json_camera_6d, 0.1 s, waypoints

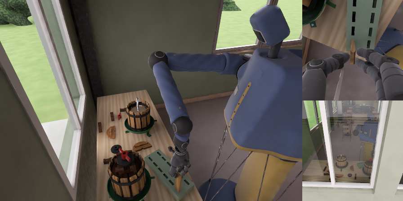R 159 417 978, 4 84 54, 81 -34 47, 15, tips 0 -19 177, 15 19 178, -15 18 178. Base. Camera 1095, -4 -84 -54
{"arm": {"position": [0.159, 0.417, 0.978], "rotation": [-0.579, -0.419, 0.699, 0.814, -0.342, 0.470], "gripper": 0.015, "thumb": [0.000, -0.019, 0.177], "index": [0.015, 0.019, 0.178], "middle": [-0.015, 0.018, 0.178]}, "base": [0.000, 0.000, 0.000]}

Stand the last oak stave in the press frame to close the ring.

{"arm": {"position": [0.159, 0.423, 0.982], "rotation": [-0.585, -0.414, 0.698, 0.810, -0.343, 0.476], "gripper": 0.000, "thumb": [0.000, -0.013, 0.176], "index": [0.015, 0.014, 0.178], "middle": [-0.015, 0.013, 0.178]}, "base": [0.000, 0.000, 0.000]}
